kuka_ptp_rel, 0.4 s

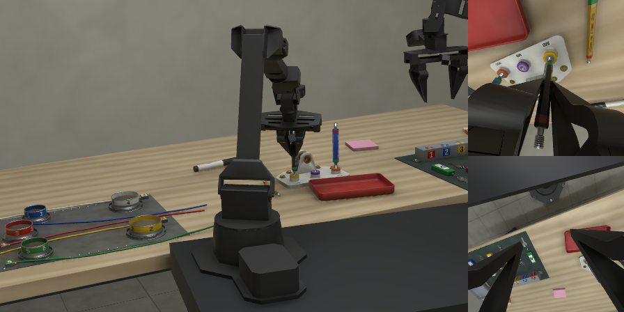R joints 62 29 49 1 104 60, 286 -41 255, -3 -1 -100, -3 100 -1, 66. L joints 28 24 93 1 38 -3, 528 223 90, 37 -21 -90, 50 87 0, 12. Camera -1266 807 638, 93 -22 -28, -25 -97 -4

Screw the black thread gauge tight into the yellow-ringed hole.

L: PTP_REL {A1 -6.01, A2 3.42, A3 -5.80, A4 21.07, A5 10.78, A6 -52.18}
L: GRIP(7.7)
